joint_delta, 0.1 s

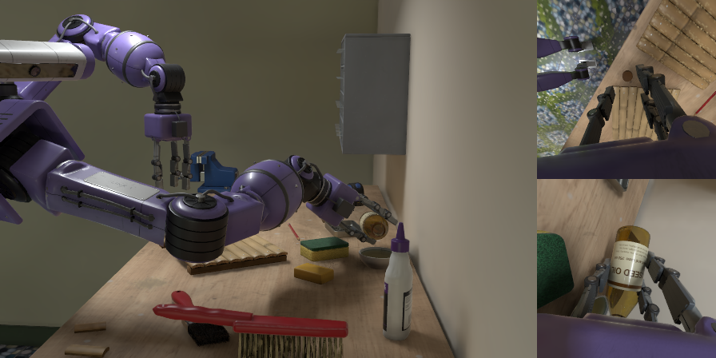R joints 71 73 -30 94 35 -55 150, 819 -374 63, 84 -13 -53, 49 -22 84, 52. L joints 164 56 -113 114 -55 69 172, 483 -6 144, 0 0 -100, 99 13 0, 46. Torso joints 337. Camera -132 -1365 413, 55 82 -18, 83 -55 0

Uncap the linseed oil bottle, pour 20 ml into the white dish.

R500500500501500500500494
